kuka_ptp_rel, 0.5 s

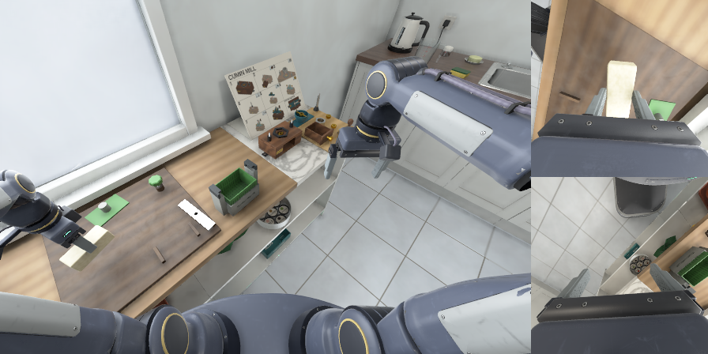R joints 0 4 16 93 -20 88 18, 385 -223 265, 0 0 -100, 0 100 0, 110. L joints 18 1 -24 107 -16 60 -61, 285 474 117, 0 0 -100, 43 90 0, 47. Torso joints 491. Base. Camera 50 -1 641, 66 -2 -75, -2 -100 0

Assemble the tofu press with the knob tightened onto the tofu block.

R: PTP_REL {A1 0.00, A2 0.05, A3 0.00, A4 -0.05, A5 -0.01, A6 0.01, A7 0.01}
L: PTP_REL {A1 -9.47, A2 -2.11, A3 11.01, A4 -4.15, A5 -3.20, A6 12.21, A7 14.19}
L: GRIP(43.8)
